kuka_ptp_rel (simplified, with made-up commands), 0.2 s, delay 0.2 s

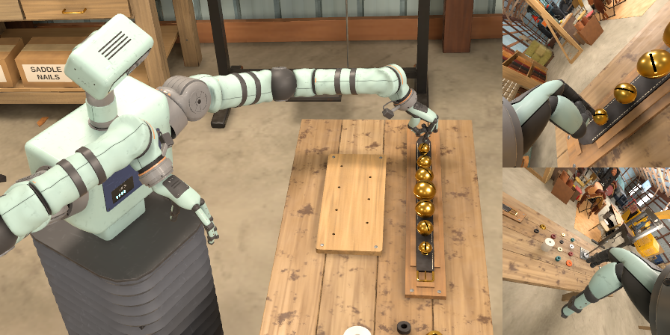R joints 125 75 -74 121 -121 106 -138, 437 -141 1179, 0 0 -100, 100 0 0, 81, tips 13 -10 103, 18 89 104, 3 90 105. L joints 21 70 5 62 80 -68 26, 492 683 868, 0 -1 -100, -88 -47 0, 0, tips 18 -37 67, 15 -39 104, 6 -37 62. Torso joints 214. Base. Camera 1244 -840 2123, -53 58 -61, 79 61 -11

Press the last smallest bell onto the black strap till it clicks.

R: PTP_REL {A1 0.04, A2 -0.63, A3 -0.21, A4 -0.53, A5 -0.18, A6 0.05, A7 -0.02}
L: PTP_REL {A1 1.63, A2 -1.42, A3 -0.85, A4 -3.06, A5 -0.80, A6 1.58, A7 -2.49}
